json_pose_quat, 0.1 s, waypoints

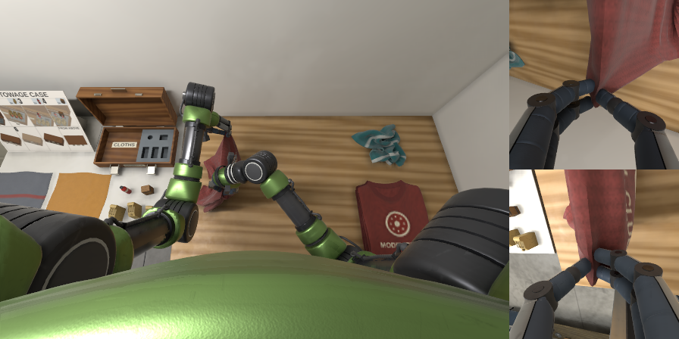R 324 109 263, 0 24 -97, -1 -97 -24, 2, tips 0 -11 147, 12 8 147, -12 8 147. L 550 110 263, 8 -47 -88, 10 88 -46, 0, tips 0 10 145, 12 -7 147, -12 -6 147. Base. Head 0 68. Camera 91 0 1021, 37 0 -93, 0 -100 0
{"right": {"position": [0.324, 0.109, 0.263], "rotation": [0.123, -0.992, 0.003, 0.002], "gripper": 0.002, "thumb": [0.000, -0.011, 0.147], "index": [0.012, 0.008, 0.147], "middle": [-0.012, 0.008, 0.147]}, "left": {"position": [0.550, 0.110, 0.263], "rotation": [0.052, 0.039, 0.968, -0.241], "gripper": 0.000, "thumb": [0.000, 0.010, 0.145], "index": [0.012, -0.007, 0.147], "middle": [-0.012, -0.006, 0.147]}, "base": [0.000, 0.000, 0.000], "head": [-0.002, 1.185]}

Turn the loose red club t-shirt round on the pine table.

{"right": {"position": [0.324, 0.108, 0.265], "rotation": [0.121, -0.993, 0.003, 0.002], "gripper": 0.000, "thumb": [0.000, 0.022, 0.127], "index": [0.012, -0.015, 0.134], "middle": [-0.012, -0.017, 0.134]}, "left": {"position": [0.551, 0.110, 0.265], "rotation": [0.050, 0.038, 0.969, -0.237], "thumb": [0.000, -0.020, 0.127], "index": [0.012, 0.016, 0.134], "middle": [-0.012, 0.018, 0.134]}}
